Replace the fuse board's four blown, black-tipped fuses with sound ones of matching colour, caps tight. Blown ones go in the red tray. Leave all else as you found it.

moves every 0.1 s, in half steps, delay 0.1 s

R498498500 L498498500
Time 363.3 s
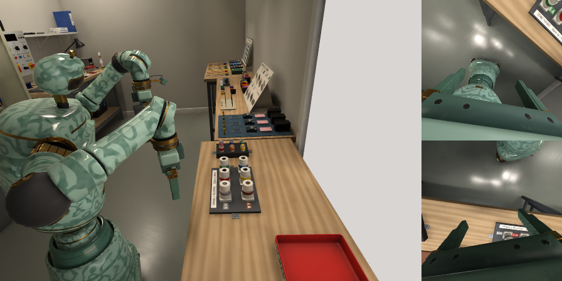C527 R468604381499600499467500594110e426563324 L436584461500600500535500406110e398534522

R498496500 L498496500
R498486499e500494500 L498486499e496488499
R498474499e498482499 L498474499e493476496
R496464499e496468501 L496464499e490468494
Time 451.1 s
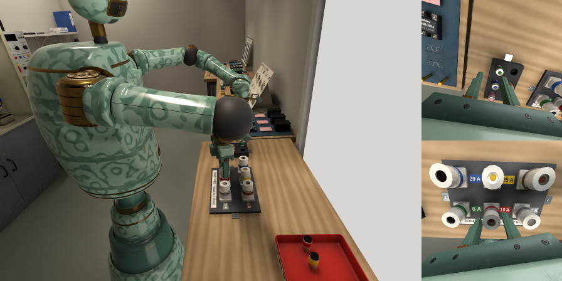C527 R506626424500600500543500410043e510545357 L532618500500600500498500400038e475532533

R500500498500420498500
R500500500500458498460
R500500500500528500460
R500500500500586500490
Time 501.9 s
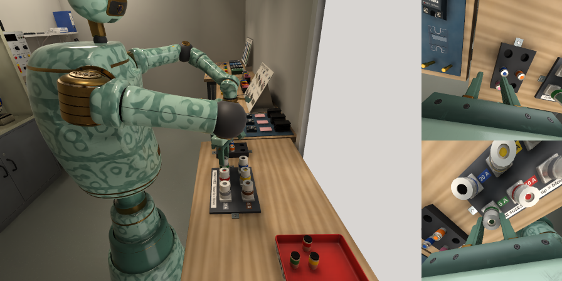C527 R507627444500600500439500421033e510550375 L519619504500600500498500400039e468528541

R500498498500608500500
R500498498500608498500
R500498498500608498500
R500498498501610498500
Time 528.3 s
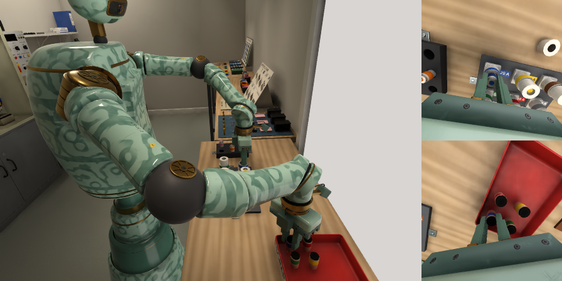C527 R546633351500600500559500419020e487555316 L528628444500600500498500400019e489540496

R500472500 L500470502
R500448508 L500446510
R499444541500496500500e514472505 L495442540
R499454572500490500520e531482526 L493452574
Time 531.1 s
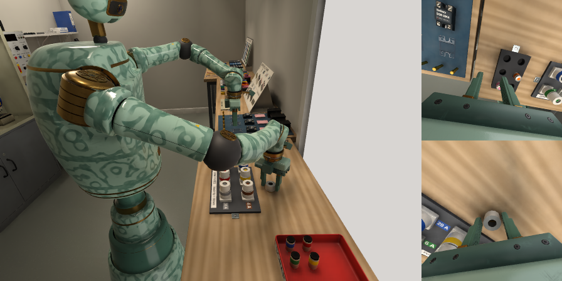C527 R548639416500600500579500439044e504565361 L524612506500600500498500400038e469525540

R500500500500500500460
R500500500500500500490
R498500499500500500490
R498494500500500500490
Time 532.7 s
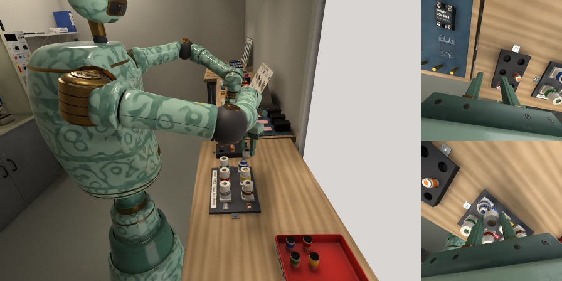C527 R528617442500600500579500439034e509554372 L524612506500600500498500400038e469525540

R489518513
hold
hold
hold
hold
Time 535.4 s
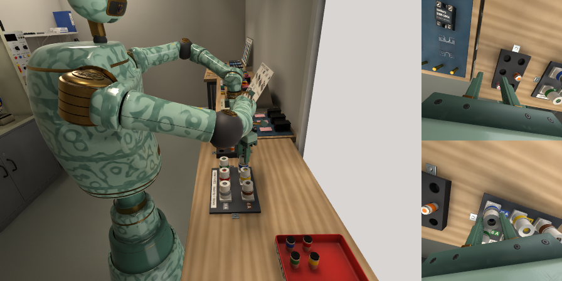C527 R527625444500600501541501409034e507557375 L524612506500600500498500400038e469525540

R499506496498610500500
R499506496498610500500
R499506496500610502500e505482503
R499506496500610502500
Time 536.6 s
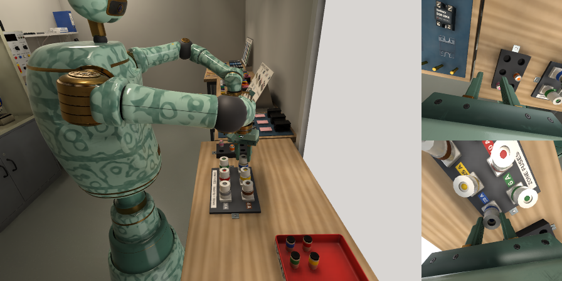C527 R527626444501600500413501549034e510548377 L524612506500600500498500400038e469525540

R498504499500610502500
R498504499500612502500
R498504499500610502500e502478508
R498504499500594502500
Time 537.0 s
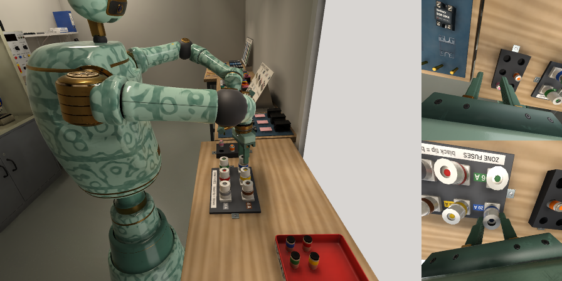C527 R527626443500600500489500599034e510543379 L524612506500600500498500400038e469525540

R498504499500570500510
R498502499500510500509
R498502499500438500500
R500500500500400500500
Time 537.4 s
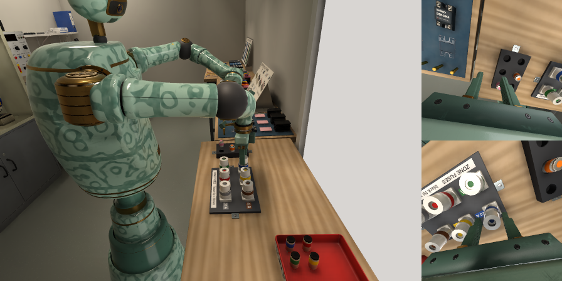C527 R527626443500600500515500599043e510543379 L524612506500600500498500400038e469525540

R500500498500392500500
R500498498500392500500
R498498500500392500500
R498500500500390500500
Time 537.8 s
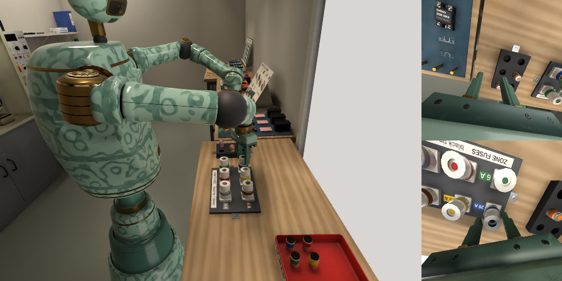C527 R527626443500600500446500584043e510546377 L524612506500600500498500400038e469525540

R498500499500390500500
R500498498500392500500
R500500500500392498500e500506500
R500500500500392498500
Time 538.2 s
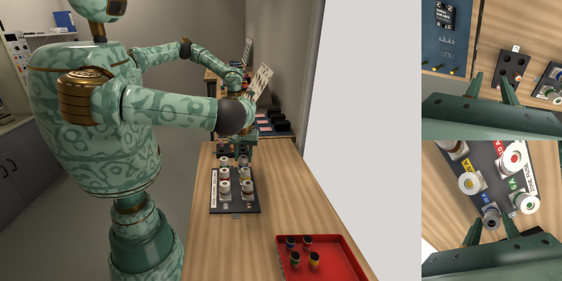C527 R526626443500600500401500516043e509551376 L524612506500600500498500400038e469525540

R498498500500392500500
R500498498500390500500
R500500498500390498500
R500500500500392498500
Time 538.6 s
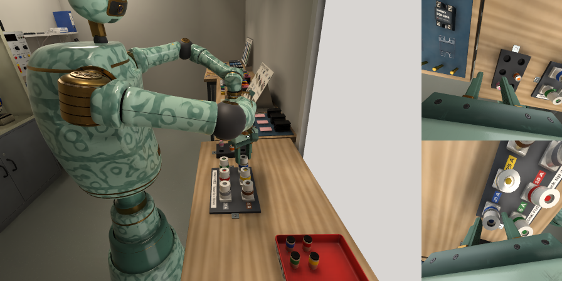C527 R527626443500600500429500429043e509554375 L524612506500600500498500400038e469525540

R498500500498392500500
R498498500500392500500
R498498500500392500500
R500500498500390500500
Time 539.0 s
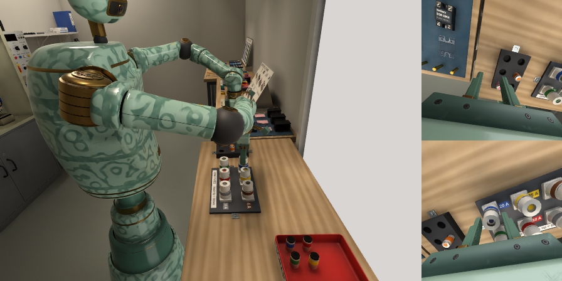C527 R526626443500600500494500400043e508556375 L524612506500600500498500400038e469525540

R500500500500392500500
R500500500500408500500
R498498500500432500460
R498498499502492500460e501494498
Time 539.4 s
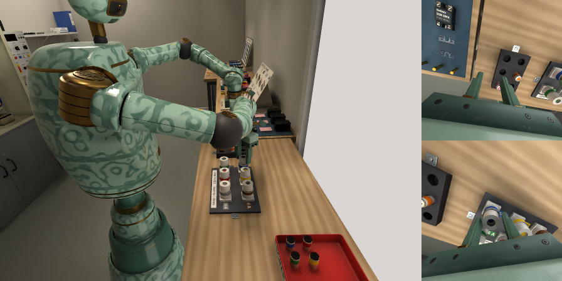C527 R527626443500600500567500425043e507559375 L524612506500600500498500400038e469525540

R500500498502562500490
R500500498500600500490
R500500498500610500490
R500500498500612500500
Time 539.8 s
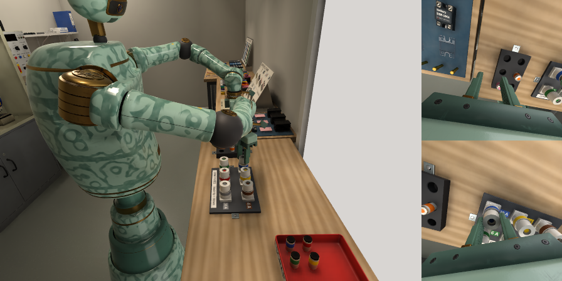C527 R526626444500600500542500409034e507558375 L524612506500600500498500400038e469525540

R500500498500612500500
R501500498500610500500 L500498498
R501500496500610500500
R501500496500610500500
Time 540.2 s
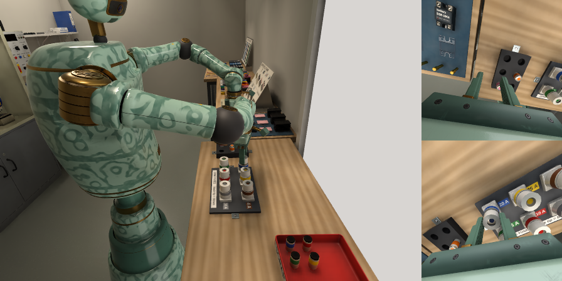C527 R526626444500600500460500408034e508555375 L524612506500600500498500400038e469525540

R501500496500610500500
R499498496500610500500
R499498496500610500500e507478503
R499498496500610500500
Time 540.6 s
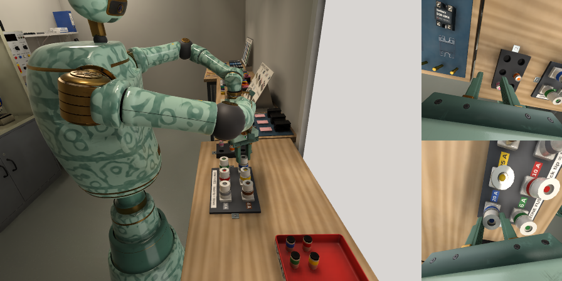C527 R527626444500600500405500468034e509553376 L524612506500600500498500400038e469525540

R499498496500610500500
R499498496500610500500
R499498496500612500500
R497498497500610500500
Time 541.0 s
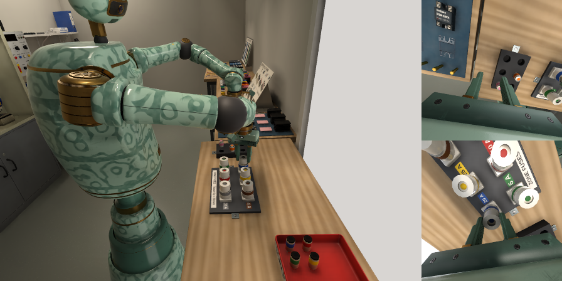C527 R527627444500600500413500549034e510549377 L524612506500600500498500400038e469525540

R497498497500610500500
R497498497502610500500
R497498497502610500500
R498498499500594500500
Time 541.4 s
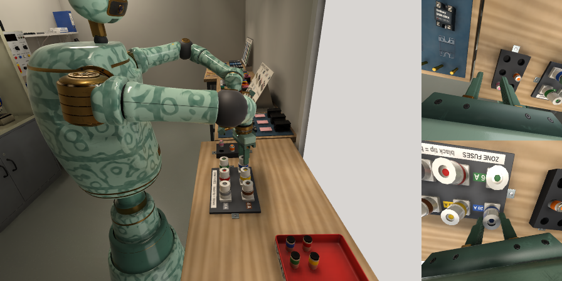C527 R527627444500600500479500598034e510545378 L524612506500600500498500400038e469525540

R496498499500570500500
R496498499502542500500
hold
hold
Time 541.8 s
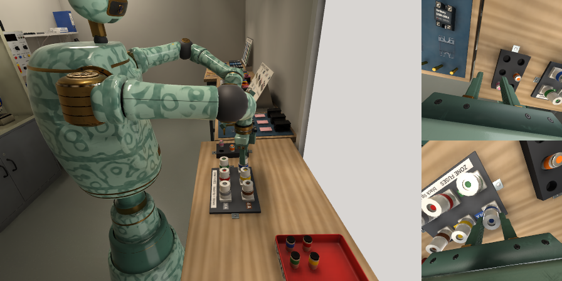C527 R527627443500600500533500594034e510543379 L524612506500600500498500400038e469525540

R498498499500500500500
hold
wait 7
R498498499500454500510
R496498499500406500509
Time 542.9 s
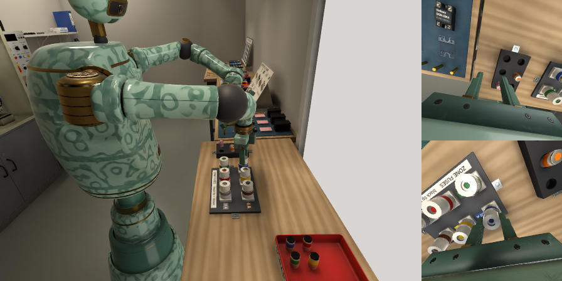C527 R527627443500600500534500594034e510543379 L524612506500600500498500400038e469525540

R498498499500390500500
R500498498500392500500
R500500500500392500500
R500500500500392500500
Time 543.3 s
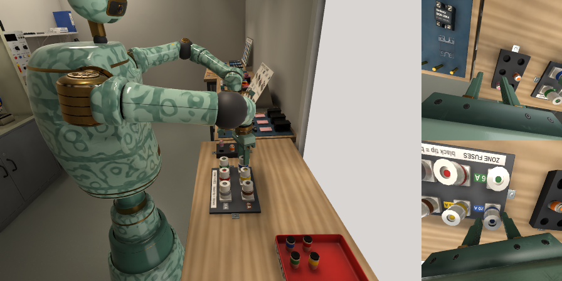C527 R526627443500600500459500591043e510547377 L524612506500600500498500400038e469525540

R498500499498392500500
R498500499500390498500
R500500500500390500500
R500500500500392500500e498508500
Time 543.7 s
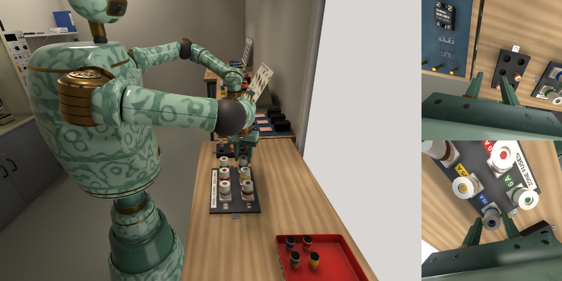C527 R526627443500600500405500530043e509551376 L524612506500600500498500400038e469525540

R498500500500392500500
R500498500500392498500
R500498498500392498500
R498500499500390500500
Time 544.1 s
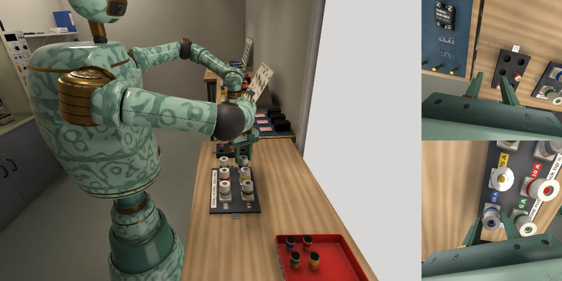C527 R527627443500600500419500441043e508554375 L524612506500600500498500400038e469525540

R498500500500390500500
R500500500500392500500
R500498500500392500500
R498498500500390500500
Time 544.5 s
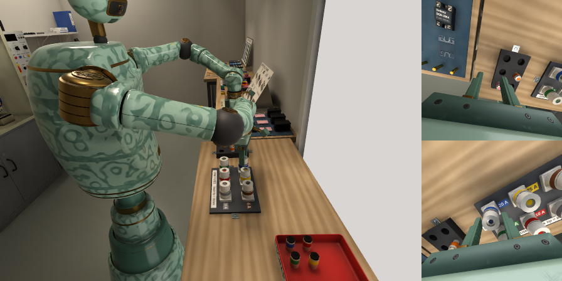C527 R527627443500600500490500401043e507558375 L524612506500600500498500400038e469525540

R498500500500390500500
R500500500500396498500e498506499
R498500499500416500500
R498498499500446500460
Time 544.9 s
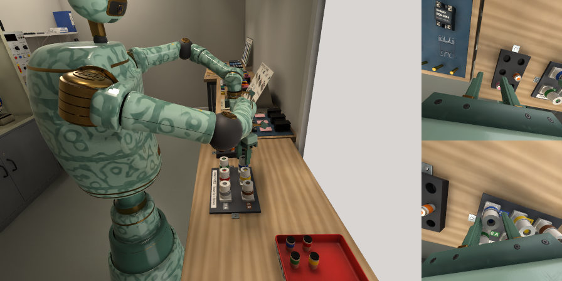C527 R527627443500600500558500419043e507559375 L524612506500600500498500400038e469525540

R500500500502512500460
R502500500500578500466
R502500500500606500500
R502500500500610500500
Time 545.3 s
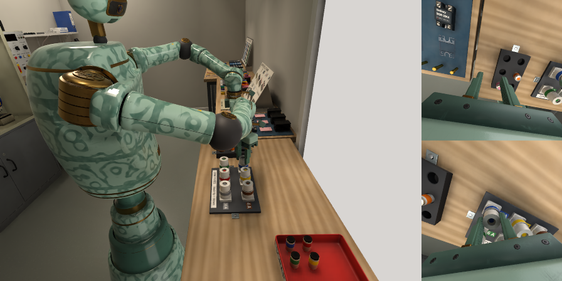C527 R526627443500600500545500411034e507559375 L524612506500600500498500400038e469525540

R501500498500610500500
R501500498500610500500
R503500497500612500500
R503500495500612500500
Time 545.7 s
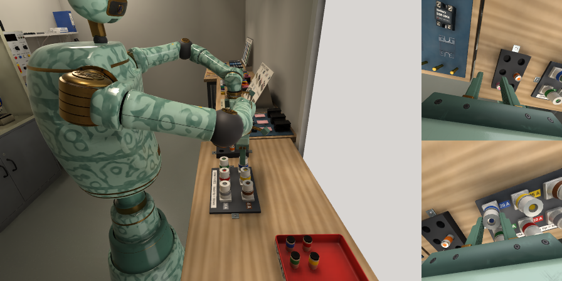C527 R526627444500600500475500403034e508557375 L524612506500600500498500400038e469525540

R503500495500610500500
R501500496500610500500e506480501
R501500494500610500500
R501500494500610500500
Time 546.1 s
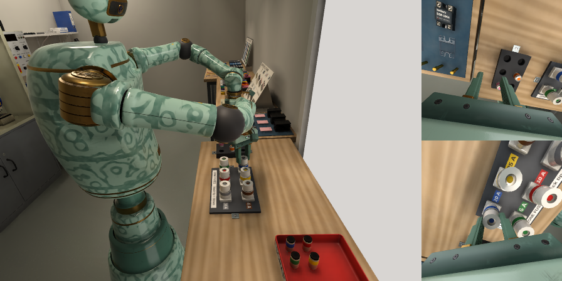C527 R526627444500600501407500464034e509553376 L524612506500600500498500400038e469525540

R501500494500612500500
R498500492498612500500
R498498492498610500500
R496498493500610500500
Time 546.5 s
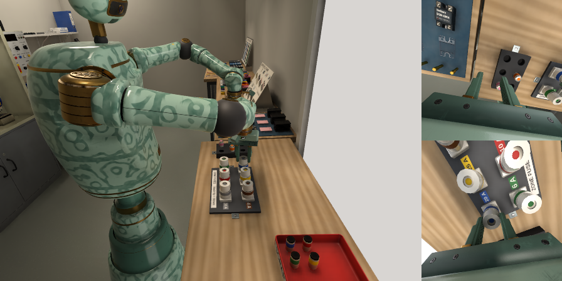C527 R527627444500600501406500535034e509551377 L524612506500600500498500400038e469525540

R497498495500610500500
R497498495499610502500
R495498495500610502500
R495498495500610502500
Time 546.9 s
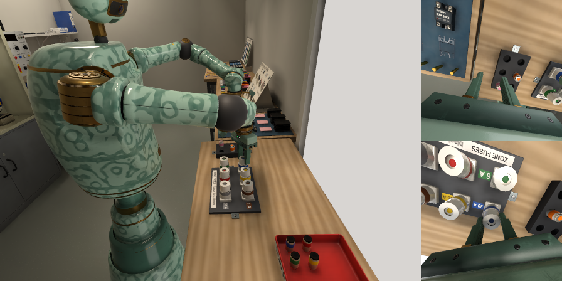C527 R527627444500600500463500593034e510548377 L524612506500600500498500400038e469525540

R495498497500610502500
R495498497500604500500e502476510
R498498499500566500500
hold
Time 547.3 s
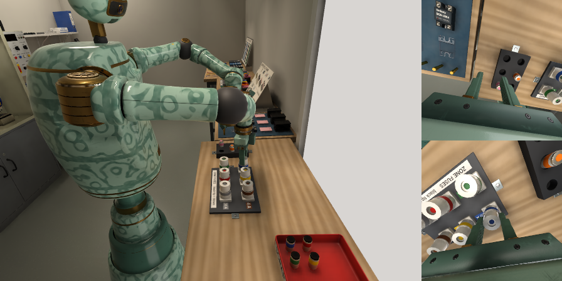C527 R527627443500600500541500591034e510544379 L524612506500600500498500400038e469525540

hold
R500498498500506500500
hold
hold
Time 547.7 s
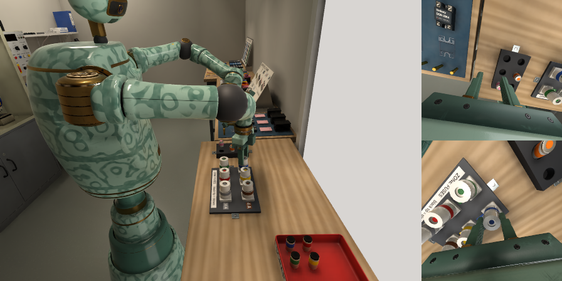C527 R526627444500600500549500587034e510543379 L524612506500600500498500400038e469525540

R500498498500504500526
R500492498
R500470498
R498444499
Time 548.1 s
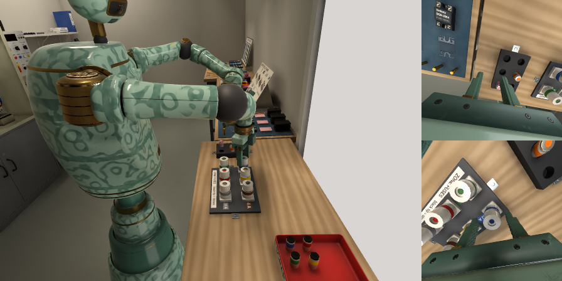C527 R527627443500600500551500586060e510542379 L524612506500600500498500400038e469525540

R497422495
R494410485500500500500
R490418459
R486436433
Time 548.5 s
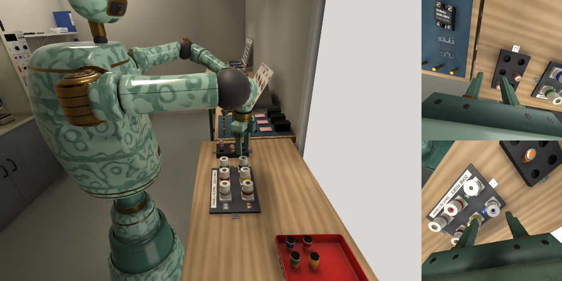C527 R526611442500600500551500586060e512532375 L524612506500600500498500400038e469525540

R482464414
R479486404
R479498400
R479500402
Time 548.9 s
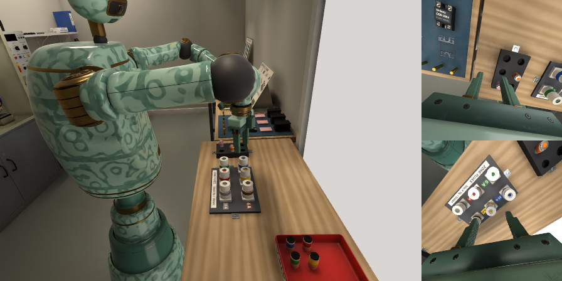C527 R522602424501600501551499586060e510524356 L524612506500600500498500400038e469525540

R483500420
R486502442
R493502469
R498500490
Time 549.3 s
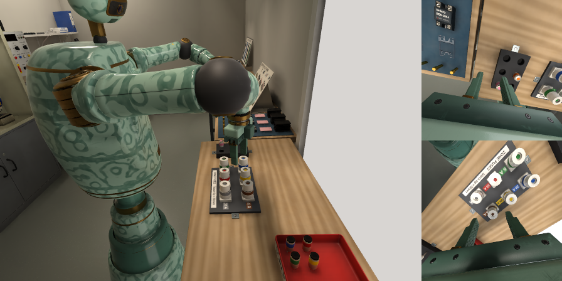C527 R518602407500600501551499586060e506523340 L524612506500600500498500400038e469525540

hold
hold
hold
hold
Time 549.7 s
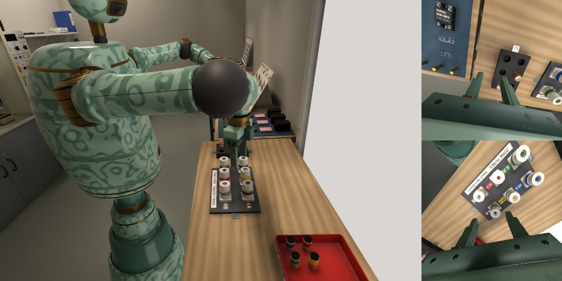C527 R518602406500600500551500586060e505523339 L524612506500600500498500400038e469525540

hold
hold
hold
hold
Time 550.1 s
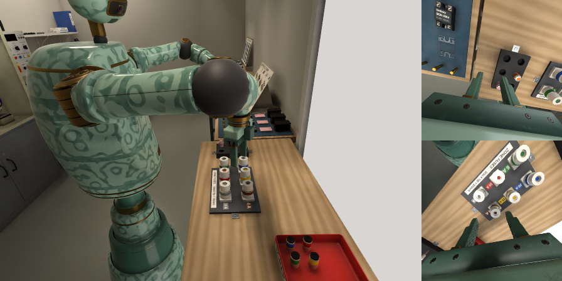C527 R518602406500600500551500586060e505523339 L524612506500600500498500400038e469525540

hold
hold
hold
hold
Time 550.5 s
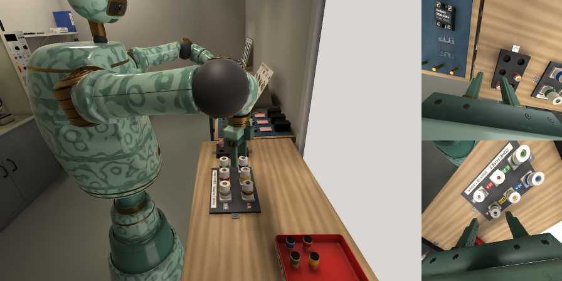C527 R518602406500600500551500586060e505523339 L524612506500600500498500400038e469525540

done
